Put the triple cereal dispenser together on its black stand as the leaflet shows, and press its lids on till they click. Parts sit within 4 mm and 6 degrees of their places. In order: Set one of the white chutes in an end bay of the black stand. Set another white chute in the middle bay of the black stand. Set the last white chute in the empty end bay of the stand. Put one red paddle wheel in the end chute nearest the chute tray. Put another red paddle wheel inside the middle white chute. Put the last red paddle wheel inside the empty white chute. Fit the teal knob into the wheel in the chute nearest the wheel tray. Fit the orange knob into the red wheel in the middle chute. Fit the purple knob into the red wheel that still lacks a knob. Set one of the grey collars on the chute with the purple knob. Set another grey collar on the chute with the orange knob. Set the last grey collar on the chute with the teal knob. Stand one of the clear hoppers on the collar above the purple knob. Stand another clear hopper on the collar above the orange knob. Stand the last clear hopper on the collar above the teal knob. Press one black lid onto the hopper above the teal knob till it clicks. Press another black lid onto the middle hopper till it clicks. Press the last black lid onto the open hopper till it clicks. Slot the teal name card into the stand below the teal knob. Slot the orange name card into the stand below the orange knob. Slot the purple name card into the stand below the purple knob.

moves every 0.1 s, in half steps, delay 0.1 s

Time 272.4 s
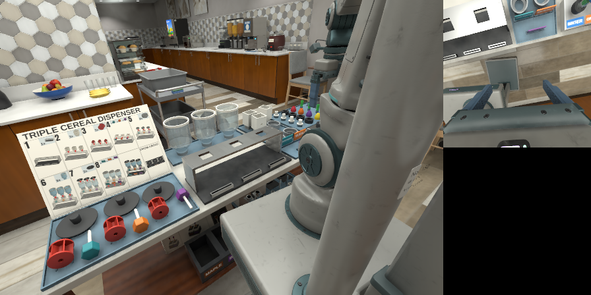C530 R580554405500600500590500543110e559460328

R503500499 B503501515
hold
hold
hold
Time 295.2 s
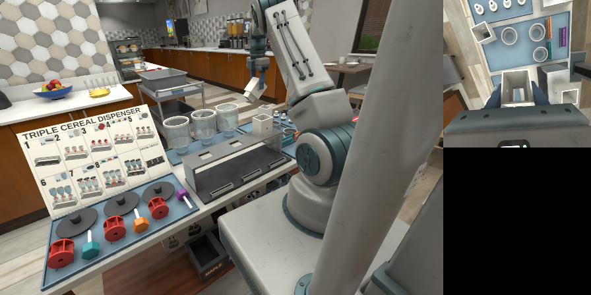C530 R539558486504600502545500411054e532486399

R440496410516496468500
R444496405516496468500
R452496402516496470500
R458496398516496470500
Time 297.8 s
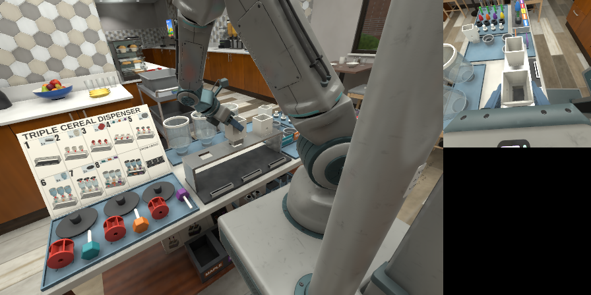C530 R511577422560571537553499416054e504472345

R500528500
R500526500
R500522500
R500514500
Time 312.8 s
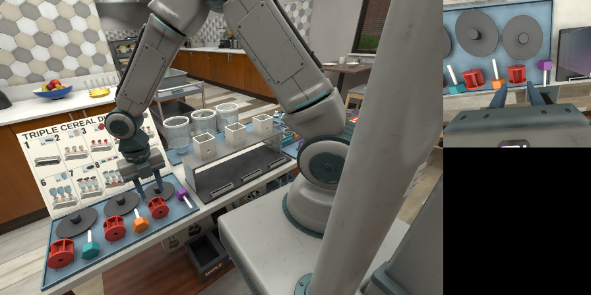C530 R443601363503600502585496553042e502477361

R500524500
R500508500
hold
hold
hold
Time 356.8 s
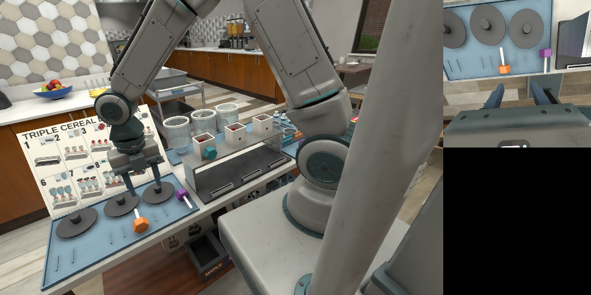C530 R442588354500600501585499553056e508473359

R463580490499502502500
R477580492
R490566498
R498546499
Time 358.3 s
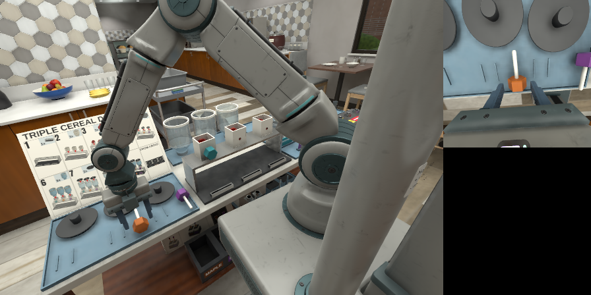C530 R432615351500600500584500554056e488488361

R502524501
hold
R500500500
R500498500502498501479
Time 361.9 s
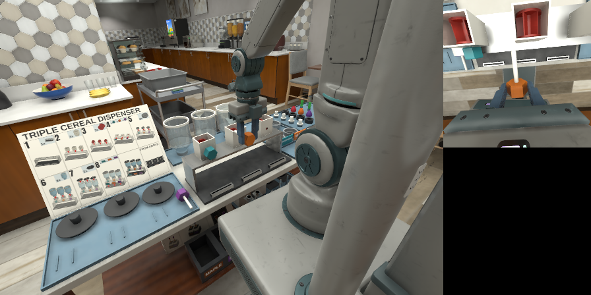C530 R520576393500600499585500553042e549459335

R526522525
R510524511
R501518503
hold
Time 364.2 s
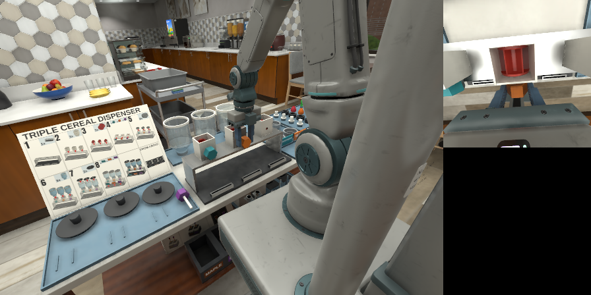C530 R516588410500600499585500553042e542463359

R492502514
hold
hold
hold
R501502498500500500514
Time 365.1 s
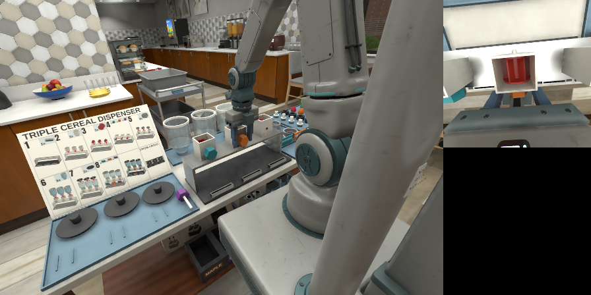C530 R515589412499600502585500553056e541463361

hold
R500476500
R500454500
R500446496499496502500
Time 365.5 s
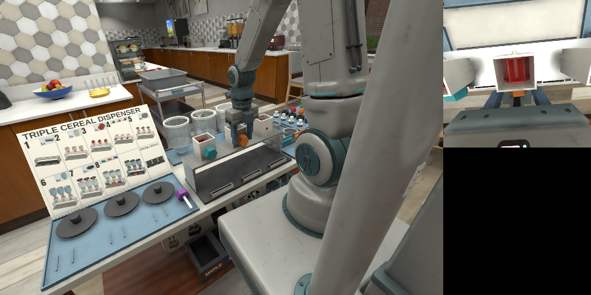C530 R515586413499600502585500553056e542463360

R496458489499490502500
R488474477497472503500
R480484461496456505491
R476494446492442508500
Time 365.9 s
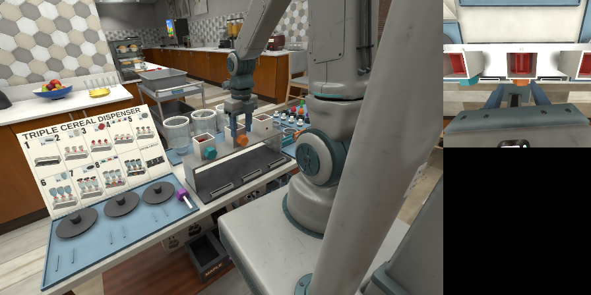C530 R513578409497600500577502564056e544461352

R473498438490434507500
R472502435489430506500
R471504437489430506500
R472504435489430504500
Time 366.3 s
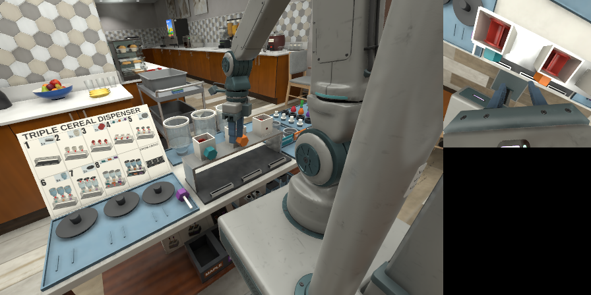C530 R508578397495600492541510591047e545460348

R473504438488430501500
R471504441488430501500
R469506447487430499500
R467506452487432499500
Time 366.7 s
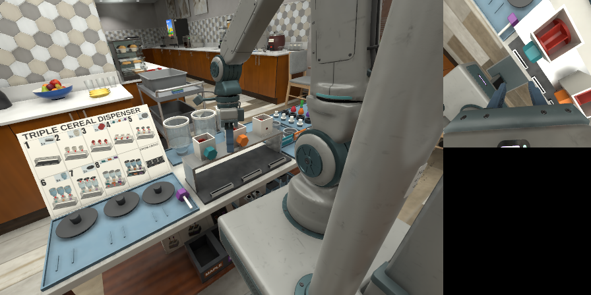C530 R502579385500598482493518598047e544460347

R463506455488432497500
R462506463489432495500
R458504471490430493500
R455504478490430493500
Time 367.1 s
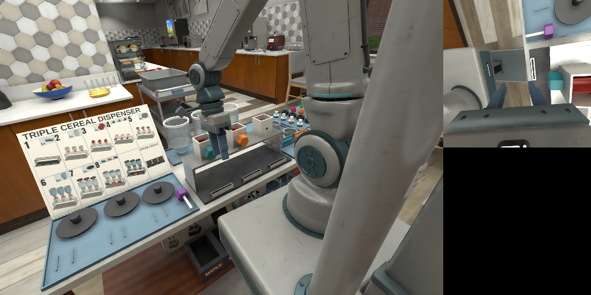C530 R496580377511597478454525585047e539462352

R452506481492432494500
R448506488492432492500
R446506493495432491500
R443506501496430489500
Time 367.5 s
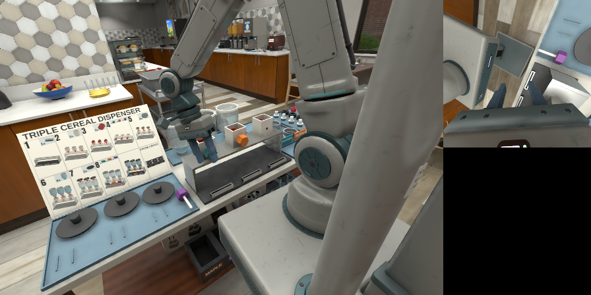C530 R486581374527595481421533552047e529465361

R439506504498430490500
R435510508499432488500
R434518510500432489500
R435530513500432489500
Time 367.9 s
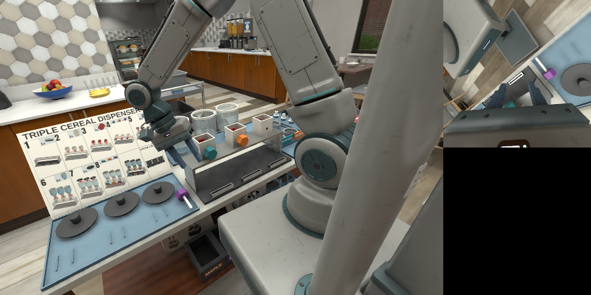C530 R472582375541591498409542504047e516472368

R436542511502432490500
R442560512504440491500
R449574510505450494500
R465586509503464497500e437558518
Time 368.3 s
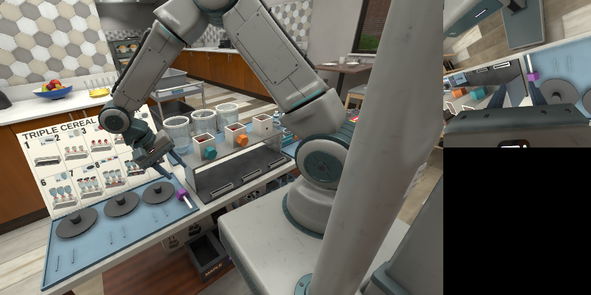C530 R459592377545587519420548465047e501482372

R479588504503476499500e448556518
R491574500e461544513
R497552501
R500526500
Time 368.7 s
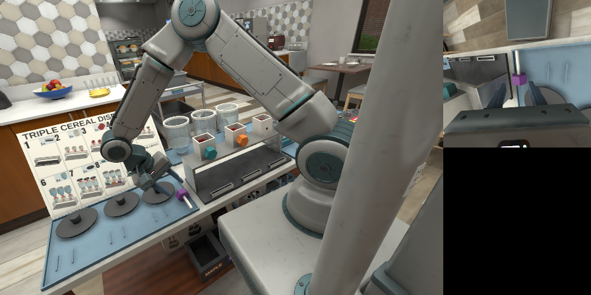C530 R455608378543587526426550454047e490493375

R502510501500500500500
hold
hold
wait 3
R508514508
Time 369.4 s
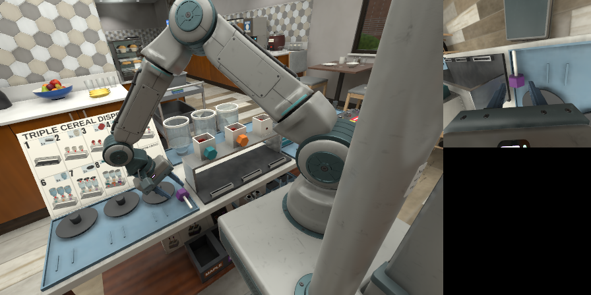C530 R455610378543587526426550454047e488495375

R516528514500498500500
R519534515
R515530511
R508518506
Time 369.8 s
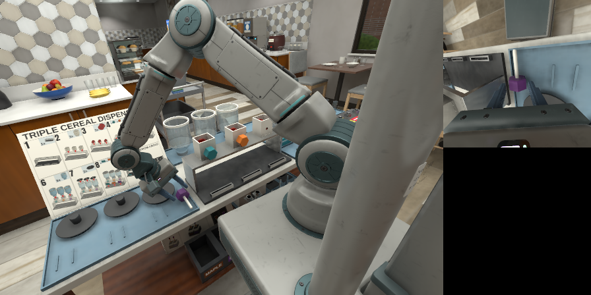C530 R458615380542587527427550454047e488497377

R504508502
hold
R500500500500500500482
hold
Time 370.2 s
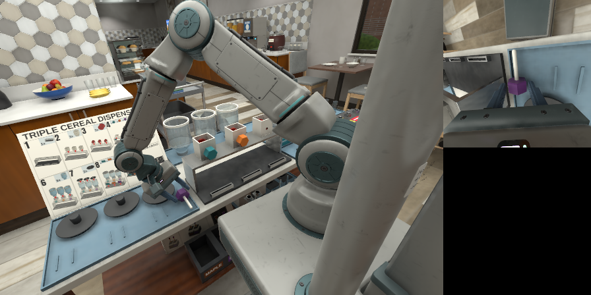C530 R459617381542587527427550454047e487498378

hold
hold
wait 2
R500474500
R500448500
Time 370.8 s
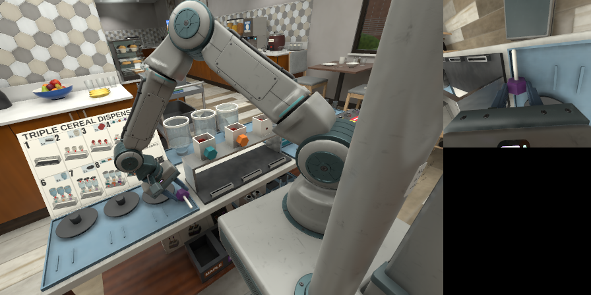C530 R459617381543586527427550454037e487498378

R502422501
R504412500500502500500
R504404500
R506404501500504500500
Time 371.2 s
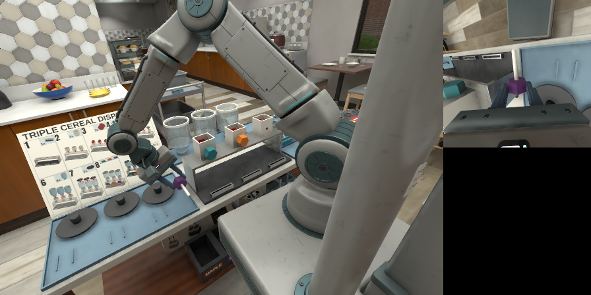C530 R459601381542587527426550454037e494490375

R508404501500506500500
R513406501500510500500
R522412501500518500500
R534424502499526497500
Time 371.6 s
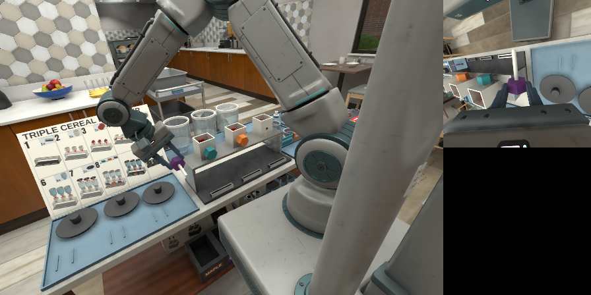C530 R461582381543587524424549458037e504479371

R550452505499538497500
R566480505501550498500
R578496506500560500500
R583498504500566500500
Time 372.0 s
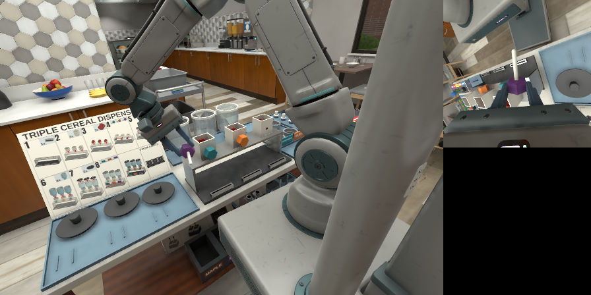C530 R472574381549587511415550482037e514473368

R585498505498568499500
R585498505498568499500
R584498509498568499500
R584498509500568500500
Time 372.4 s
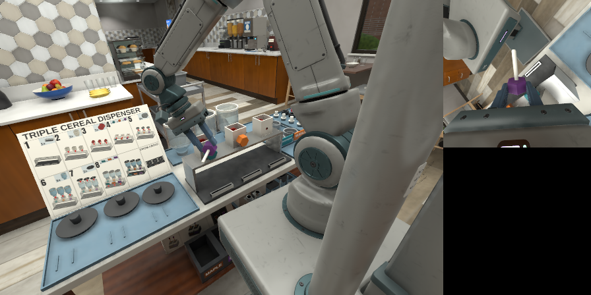C530 R489573382548587487416549523037e524469366

R580498512501568498500
R577498514501568498500
R575498518498568499500
R574498522500568500500
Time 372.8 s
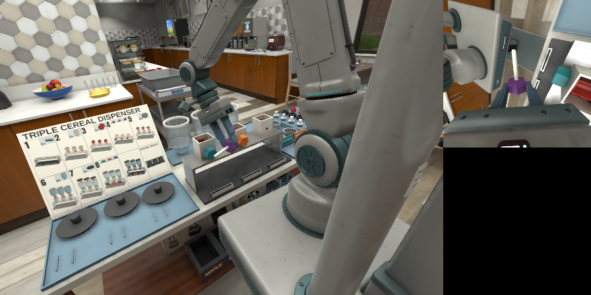C530 R505573384537587467436550559037e534465363

R572498525500568500500
R568498528500568500500
R567500532498568499500
R565500536501568498500
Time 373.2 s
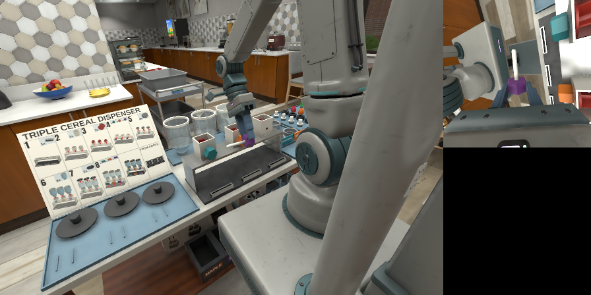C530 R519573389516587453471550582037e542463361

R564498539501568498500
R561498540501568498500
R559498544500568500500
R559500548500568500500
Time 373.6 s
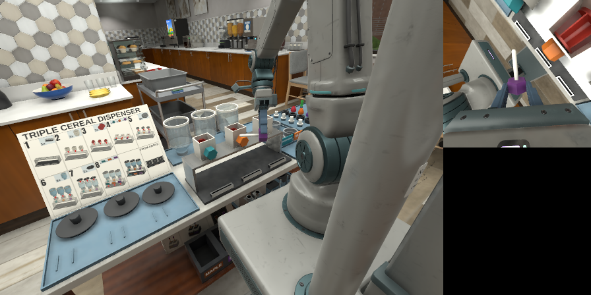C530 R532573397493587451512550586037e548463362

R561498549500566500500
R559500548500566500500
R559500550500568500500
R559500550500566500500
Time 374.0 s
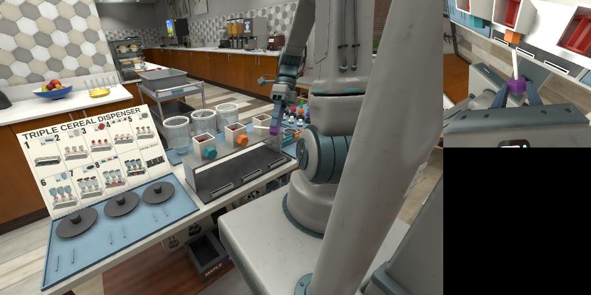C530 R544573407471587460550550571037e553464365

R551508542501556498500
R540518533501544498500
R522528519500526500500
R509530509
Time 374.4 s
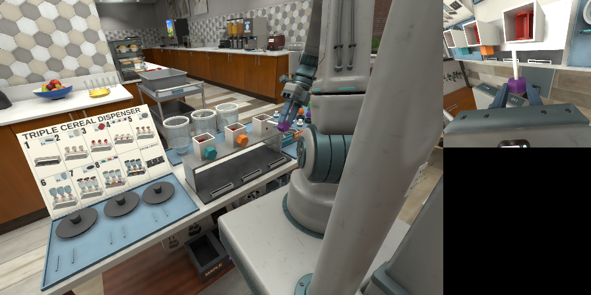C530 R553575415459587473573549548037e557465368

R501522503
R498508499
hold
hold
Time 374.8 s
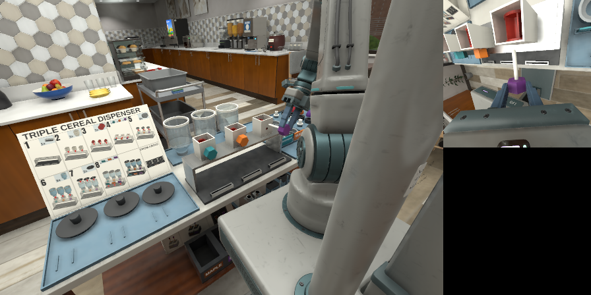C530 R554578415458587473573550547037e558467372

hold
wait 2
R498512504502502501500
R496524505505504502500
R495532506506506505500
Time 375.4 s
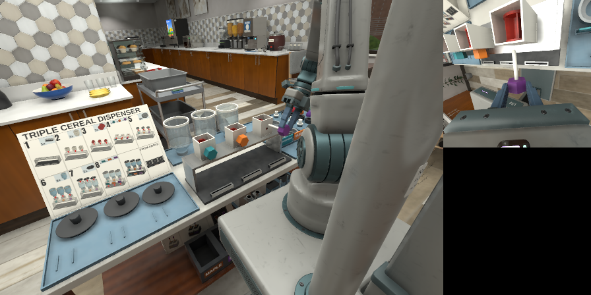C530 R553580415458587474573549546037e558467372

R494530508506506505500
R492522514
R487510520502502501500
R483502528
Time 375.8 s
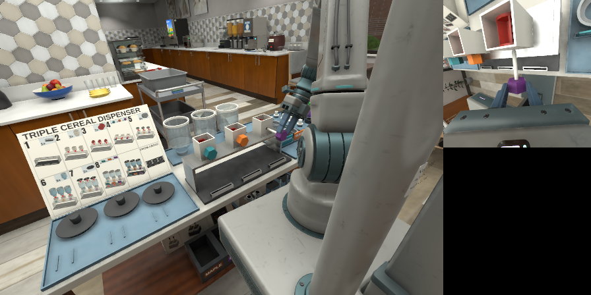C530 R552585417455586478573550546037e560468375

R481500529502500501500
R480500530
R480500530
R480500530
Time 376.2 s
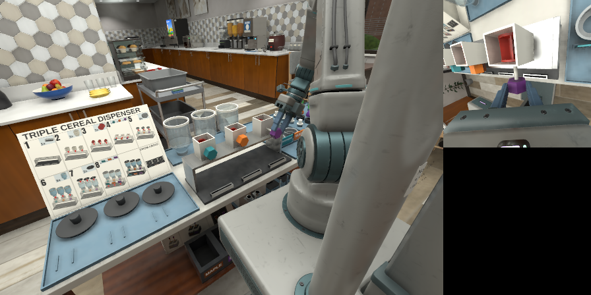C530 R548585423454587479573550546037e559470379

R483500529
R484500526504500502500
R487502520505500502500
R492502514
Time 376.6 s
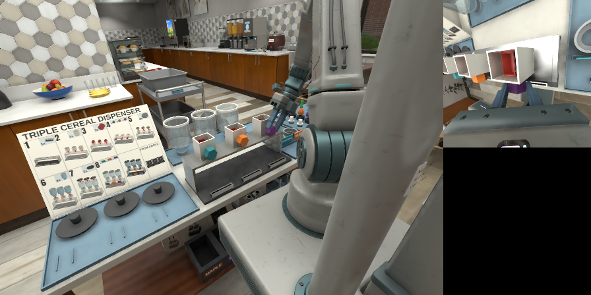C530 R545585429454587480573550547037e558471382

hold
hold
hold
R500500500500500500527
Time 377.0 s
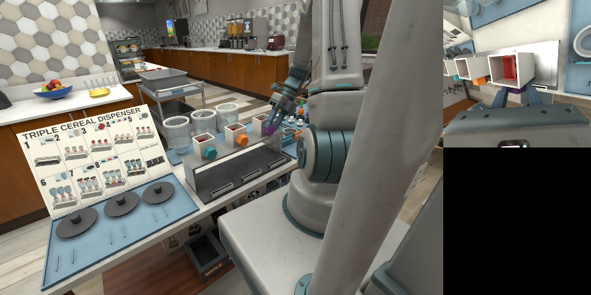C530 R544585430453587481573549548037e558472382

hold
hold
hold
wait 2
R501478498
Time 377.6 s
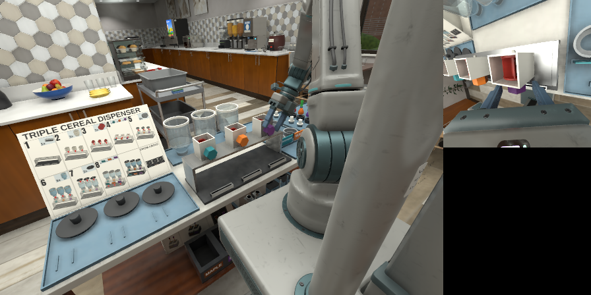C530 R544586430453587481573549548064e558472382

R500454500
R502444505
R504452515503500499500
R513466545507500494500
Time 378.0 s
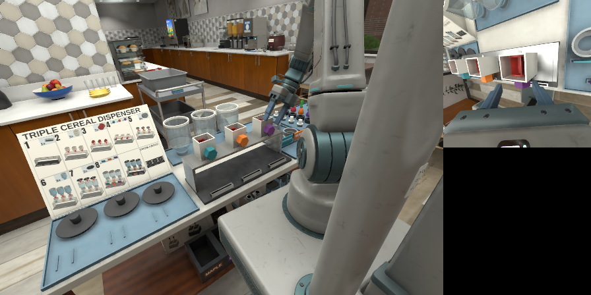C530 R544577431454587482573549548064e557469378

R521476575509500489525
R528486600513502486500
R532494610515502485500
R535498614515502485500
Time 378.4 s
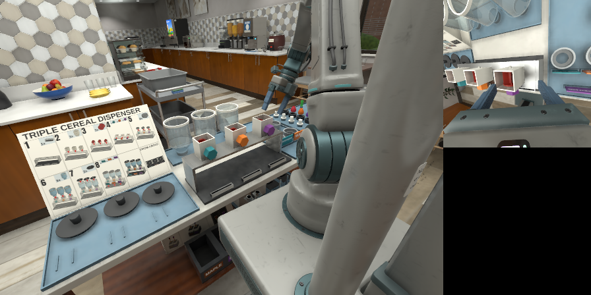C530 R549573447460591488577540550089e557471381

R534500616515502485500
R533502618516502483500
R533504618518502484500
R534512616518502484500
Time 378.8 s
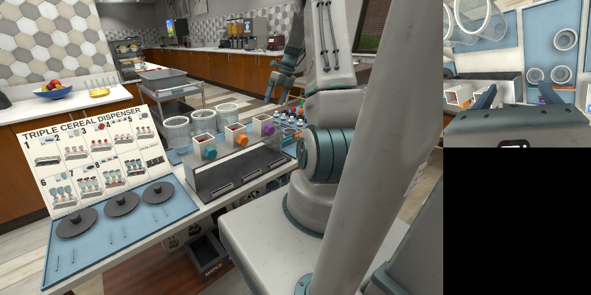C530 R556573470471596498581526553089e557478392

R535522614517502486500
R534536611515502485500
R532548604515504485500
R526562588515504487500
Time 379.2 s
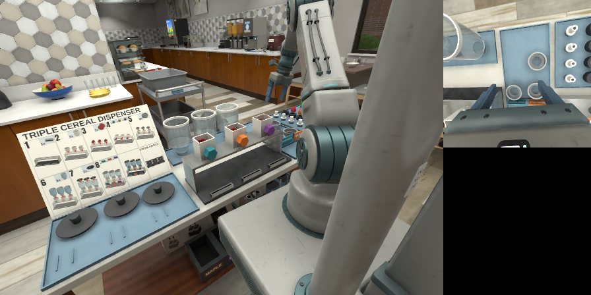C530 R563577493481598509583512554089e557490405

R520570573513502490500
R515578555510502493500
R513586541507502494500
R508592526
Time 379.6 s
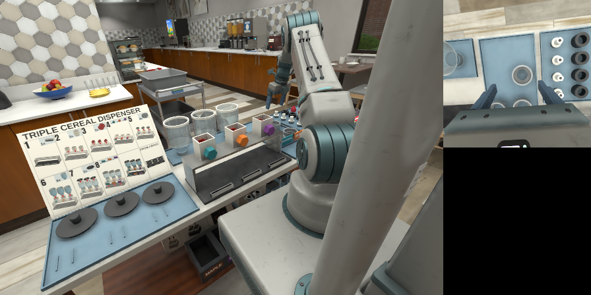C530 R567592506487598516585502553089e558503415

R504590515503500497500
R503572508
R501550503
R500524500
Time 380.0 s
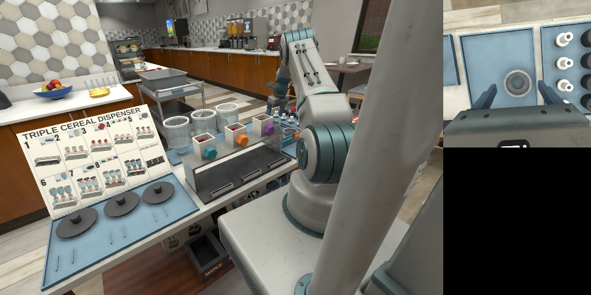C530 R568608509489598517585500553089e558513421

hold
hold
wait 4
R501520498
R501540498
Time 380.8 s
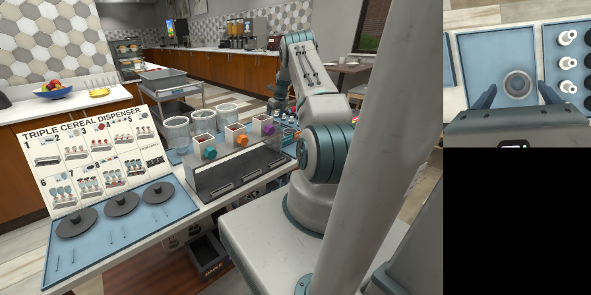C530 R568610509489598518585500553089e558515422

R502550496
R503540499
R503522499
R500510500
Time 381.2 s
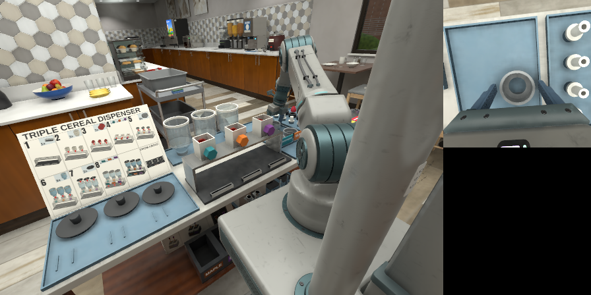C530 R568618509489598517585500553089e559519423

hold
R498498499500500500475
R500498500
hold
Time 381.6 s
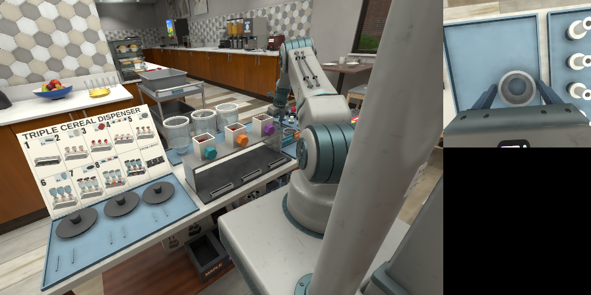C530 R568619509489598518585500553074e559520423

hold
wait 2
R500474500
R499446497
R497418492
